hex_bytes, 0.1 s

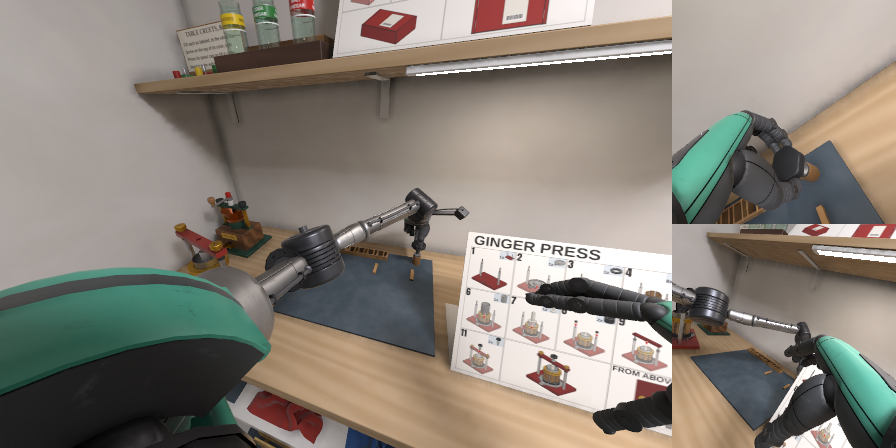R 243 255 146, -48 77 43, -12 -54 83, 96, tips 15 -12 123, 21 106 124, 4 106 125, -13 107 122, -28 104 102. L 254 437 624, 0 100 1, -34 0 -94, 38, tips 15 -21 124, 24 -74 125, 6 -74 125, -10 -40 63, -21 -39 57. Base. Head 46 26. Camera 526, -3 48 88, 100 5 0

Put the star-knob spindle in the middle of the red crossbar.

8008008008008008000008008008008008008008008008008008008008008008007FF8017CE800800800C27800800800800800800800800800800800800800800800800800800800800
